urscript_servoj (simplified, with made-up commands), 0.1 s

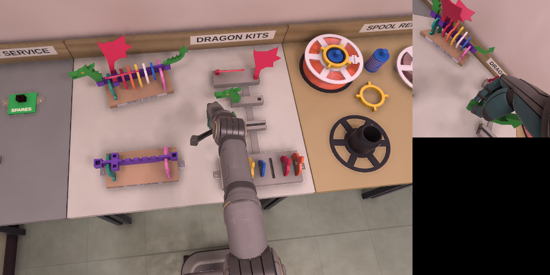R joints -32 22 -31 98 21 27 -9, 572 61 136, -1 3 -100, 100 0 -1, 5, tips 13 30 104, 18 47 105, 3 49 105. Torso joints 503. Base. Camera 213 139 981, 35 -6 -93, -11 -99 3
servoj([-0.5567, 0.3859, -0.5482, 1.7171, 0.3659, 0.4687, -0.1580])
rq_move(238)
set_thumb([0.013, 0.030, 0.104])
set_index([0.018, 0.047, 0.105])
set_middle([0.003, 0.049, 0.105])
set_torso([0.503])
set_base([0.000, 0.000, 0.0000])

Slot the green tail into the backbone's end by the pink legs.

servoj([-0.8634, 0.2932, -0.6937, 1.8130, 0.1342, 0.4834, 0.1587])
rq_move(255)
set_thumb([0.014, 0.043, 0.099])
set_index([0.017, 0.038, 0.102])
set_middle([0.004, 0.045, 0.103])
set_base([0.000, 0.000, 0.0002])
